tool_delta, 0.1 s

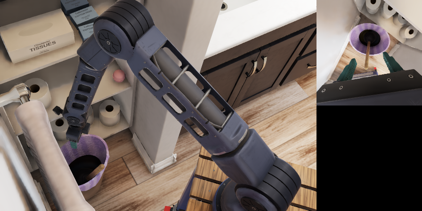R -172 1417 669, -5 100 1, 25 0 97, 75. Camera 2010, 9 86 50, 100 -10 0

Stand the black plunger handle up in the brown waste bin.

R500500494500500500500
